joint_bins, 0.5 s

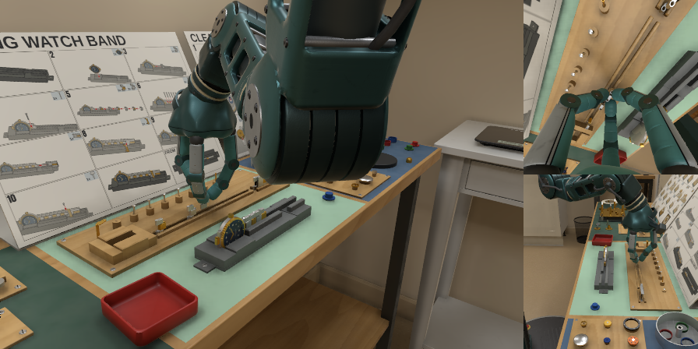R joints 60 13 96 25 -77 141, 328 -344 45, 0 0 -100, -94 35 0, 6, tips 0 -12 153, 10 6 153, -10 6 152. Torso joints 779. Base. Camera 88 206 295, 25 -90 -35, -96 -28 3

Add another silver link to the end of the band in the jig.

169 121 152 147 94 102 5 128 128 128 128 128 128 128 128 128 128 128 128 128
